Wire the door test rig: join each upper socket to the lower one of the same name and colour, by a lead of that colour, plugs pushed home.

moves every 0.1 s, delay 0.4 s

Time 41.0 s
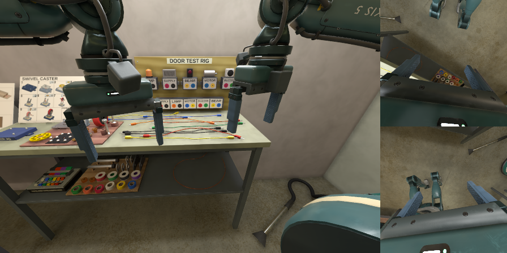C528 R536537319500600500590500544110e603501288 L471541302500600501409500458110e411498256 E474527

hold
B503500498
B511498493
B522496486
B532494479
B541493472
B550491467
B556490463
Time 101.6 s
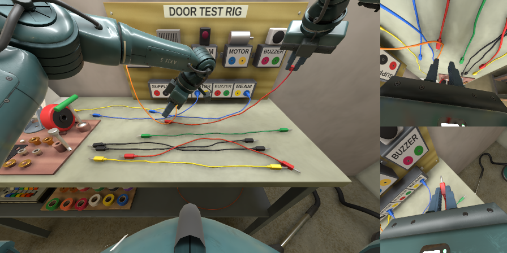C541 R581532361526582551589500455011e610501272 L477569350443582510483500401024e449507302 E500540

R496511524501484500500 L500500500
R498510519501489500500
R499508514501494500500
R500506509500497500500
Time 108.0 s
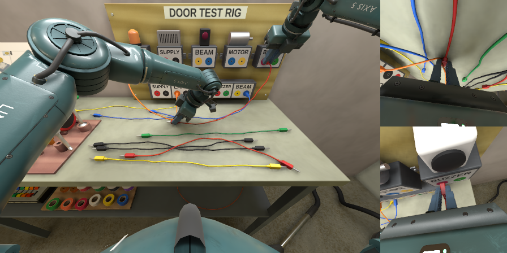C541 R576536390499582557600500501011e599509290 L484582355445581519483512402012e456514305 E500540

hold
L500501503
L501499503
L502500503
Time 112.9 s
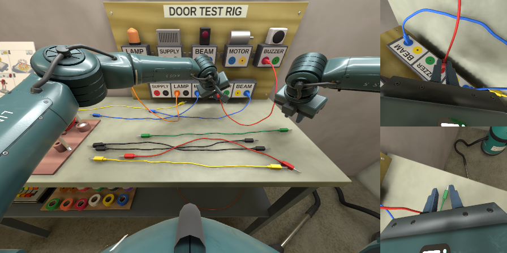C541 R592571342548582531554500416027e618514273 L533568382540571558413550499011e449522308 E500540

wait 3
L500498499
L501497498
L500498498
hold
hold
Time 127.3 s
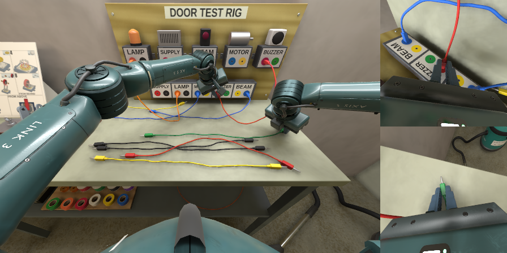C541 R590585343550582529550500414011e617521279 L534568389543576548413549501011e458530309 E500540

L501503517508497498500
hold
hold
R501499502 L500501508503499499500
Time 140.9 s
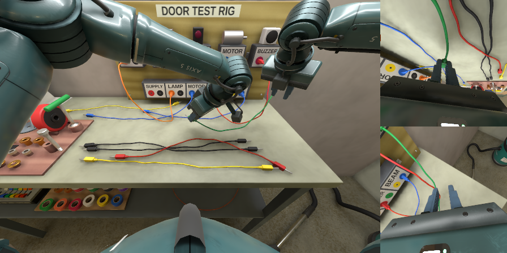C541 R573550345540582541573500431024e610505276 L502570343459582540430500428011e457501297 E500540

R520491459 L510496501501501500500
R518491462499502500500e517512471 L520492502501503499500
R516492468 L528489503504508496500
R512494475 L532487505506514493500
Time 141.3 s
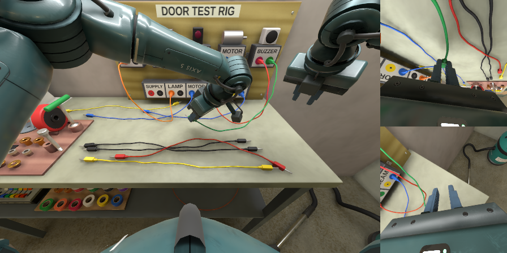C541 R581546329540582541571500430024e619508266 L502570343459582540430500428011e457501297 E500540

R508496482 L533487509507516491500
R506497489 L532490514506516491500
R503499494 L529493521505516490500
R501500498 L525496526505516490500
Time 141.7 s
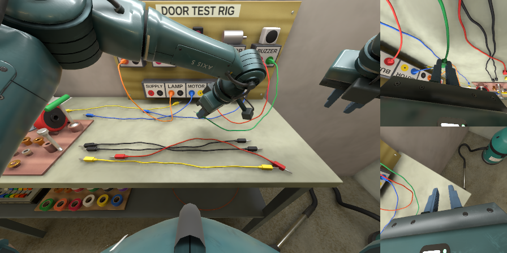C541 R587542316541582541570500429024e627514254 L510566344463582544426503433011e461501296 E500540

L519499530505516490500
L516501532504516490500
L513503534503516489500
L512505534503516489500
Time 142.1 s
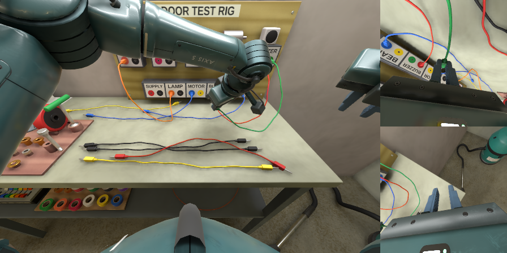C541 R590541310541582540570500429024e629517250 L525562351490580559413521456011e461501296 E500540

L511507533502516490500
L510509531501515490500
L508510526501511492500
L506509520501508494500
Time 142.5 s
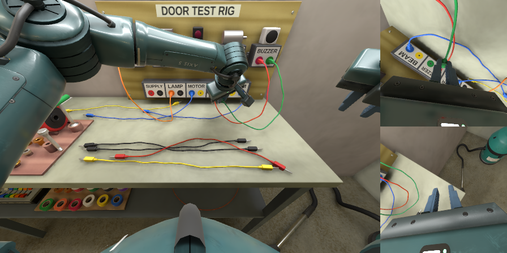C541 R590541310541582540570500429024e629517250 L532562365517576562409537479011e455507301 E500540

L505507514
L503505509
L502503504500500500500
hold
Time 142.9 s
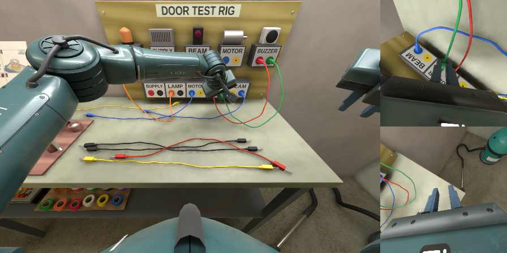C541 R590541310541582540570500429024e629517250 L536566378538572559412548498011e451519306 E500540

hold
hold
hold
L499501504
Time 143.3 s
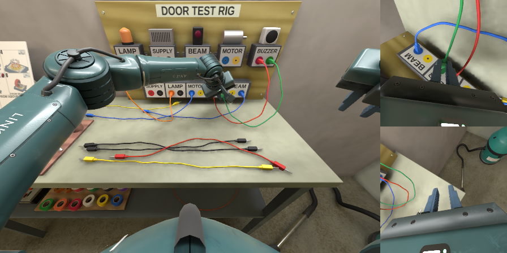C541 R590541310541582540570500429024e629517250 L537568381541571558413550500011e452523307 E500540

L499501507500501500500
L500501507
L500500507
L500500509
L500500511501500500500
L500501508
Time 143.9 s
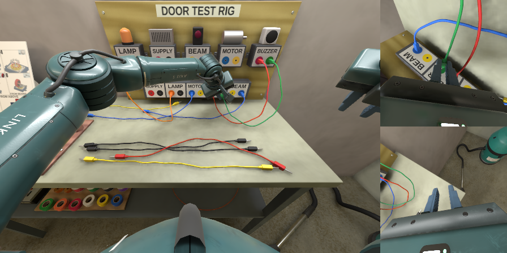C541 R590541310541582540570500429024e629517250 L537568383541571558413550500011e453524308 E500540

hold
hold
hold
L500501506501499500500
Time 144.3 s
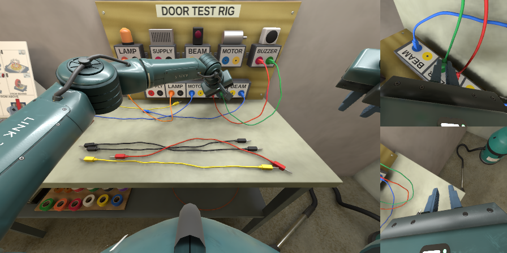C541 R590541310541582540570500429024e629517250 L537568386541571557413550501011e455526308 E500540

L500501510
L501502513503499500500
L501502517504499500500
L501503518
L501503516501500499500
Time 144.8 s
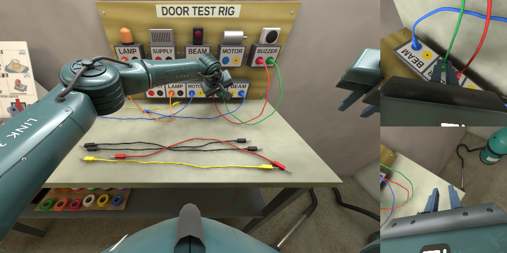C541 R590541310541582540570500429024e629517250 L537568387541571558413550501011e456527308 E500540

L501503517
L502504518504499498500
hold
hold
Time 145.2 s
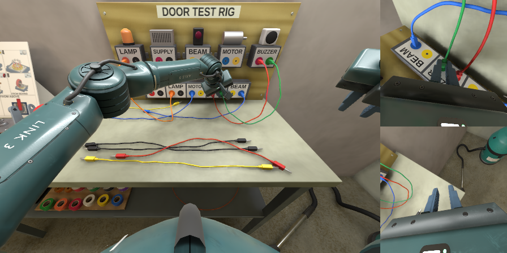C541 R590541310541582540570500429024e629517251 L538568389540571558413549500011e459528308 E500540

R500503503500501500500 L500501509503499499500
R498504503500502500500 L499500501501500499513
R496504501500503500500 L499499500500500499500
R494504498500503500500 L501500499
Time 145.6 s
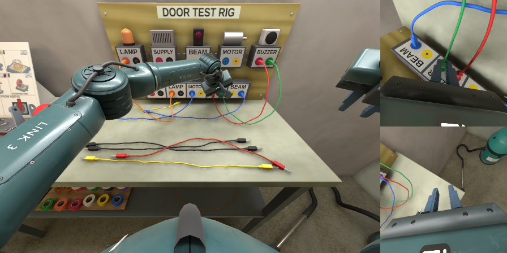C540 R590541310541582540570500429024e629517251 L538568390541571557413549501011e460529309 E500540

R492505497500504500500
R491506498500505500500 L499499499
R490507498500506500500 L495492494
R490508497500506500500 L489485488500499500500
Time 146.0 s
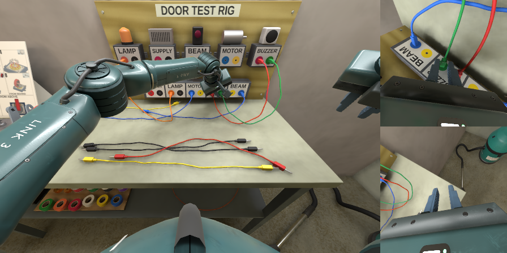C541 R589542310542582539568500427024e628516251 L537568389541571557413550500024e457528308 E500540

R490507497500506500500 L476482483500496502500e470472496
R489507498500506500500 L464483480500494503500e464467494
R489507497500506500500 L457486479500492504500
R489507497500506500500 L454490479499491505500
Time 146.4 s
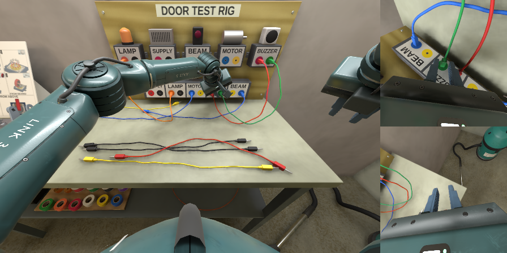C541 R585544309545582536562500422024e626512254 L536567387541571557413550501024e455527308 E500540

R490507498500506500500e490487507 L453493480499490505500
R490507498500506500500e489484505 L452494481499490505500
R490507497500506500500e488485506 L452494482498490505500
R489507497500506500500e488487508 L452493482498490505500
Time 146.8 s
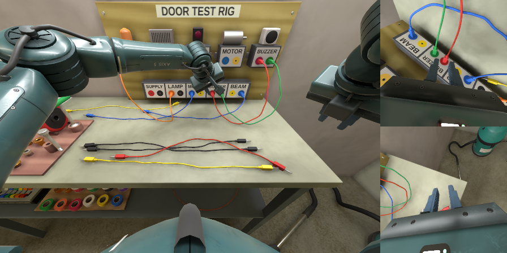C541 R581548308548582532556500417024e622508259 L525560380535571560412548495024e441514305 E500540

R489507498500506500500e488489509 L452494482498490505500
R490507497500506501500 L452494482498490505500
R490507497500506501500 L451495481498490505500
R489507497500506500500 L452494481498490505500e474490480
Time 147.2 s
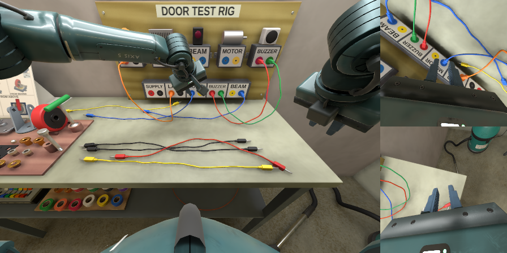C541 R576551306551582527547500412024e617502262 L502557371520574564411541480024e426505299 E500540

R489507498500506500500 L452494482497490505500e475491479
R490507498500506500500 L452494482497490505500e475494479
R490507498500506500500 L452495482497490505500e475497479
R489507497500506500500 L453494482497490505500e476498478
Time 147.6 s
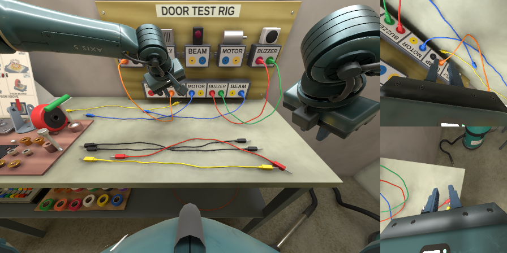C541 R572554305553582523540500408024e612498266 L484554364507576564412535468024e413500291 E500540

R489508497500506500500 L453494482497490504500
R490508498500506500500 L453494482497490504500
R490507498500506500500 L452494482497490504500
R490507497500506500500 L453494482497491504500
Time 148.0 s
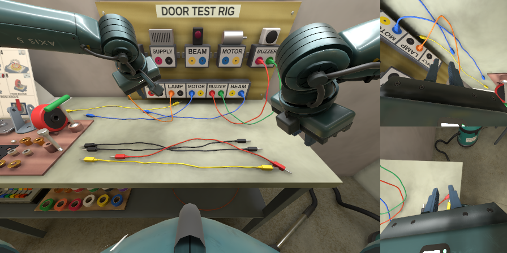C541 R567558304555582517530500405024e606496271 L460551355490579561416527452024e402498282 E500540

R490508497500506500500 L453494481496491504500
R490508498500506500500 L453494482496490504500e478515481
R491509498500506501500 L453494482496490504500
R492509498500505501500 L453494482496490504500
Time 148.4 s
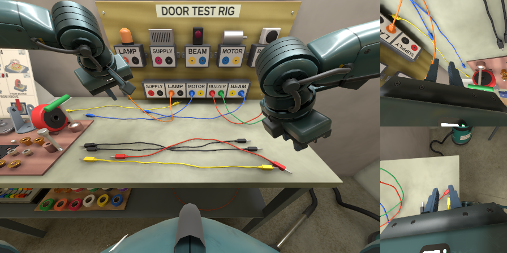C541 R562561303556582512521500402024e600494276 L439549347477580555423520439024e391499272 E500540

R493509498500505500500 L453493482497490504500
R494509498500505500500 L453493482496490504500
R496508499500504500500 L453494483496490503500e486520485
R497507500500504500500 L455494483496490503500
